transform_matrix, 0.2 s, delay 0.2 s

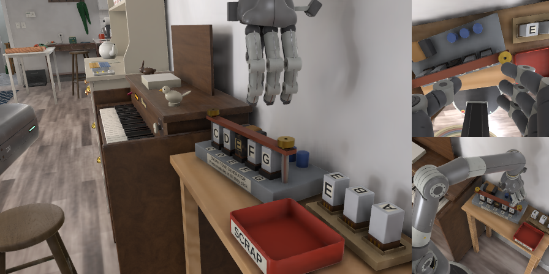R 627 -23 1008, 0 1 -100, -2 -100 -1, 60, tips 0 -43 176, 30 41 178, 0 41 178, -30 41 178. Camera 436 -642 1130, 12 94 -32, 99 -14 -4
matrix: 1.000 -0.023 -0.003 0.627 -0.023 -1.000 0.006 -0.023 -0.003 -0.006 -1.000 1.008; gripper: 0.060; thumb: 0.000 -0.043 0.176; index: 0.030 0.041 0.178; middle: 0.000 0.041 0.178; ring: -0.030 0.041 0.178

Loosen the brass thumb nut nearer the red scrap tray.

matrix: 0.660 -0.751 -0.001 0.641 -0.751 -0.660 0.000 -0.050 -0.001 0.001 -1.000 0.996
